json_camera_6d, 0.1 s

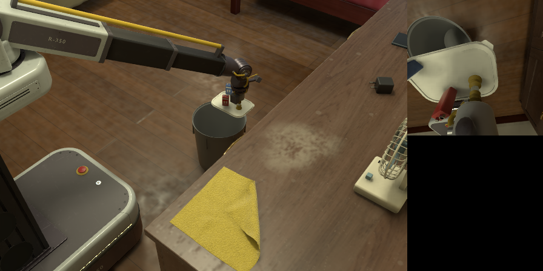R 141 -109 1722, 3 70 71, 76 44 -47, 0. Camera 1560, -2 -70 -71
{"arm": {"position": [0.141, -0.109, 1.722], "rotation": [0.645, -0.555, 0.526, 0.764, 0.445, -0.468], "gripper": 0.000}}

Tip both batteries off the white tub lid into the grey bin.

{"arm": {"position": [0.142, -0.097, 1.734], "rotation": [0.645, -0.555, 0.526, 0.764, 0.447, -0.466], "gripper": 0.000}}
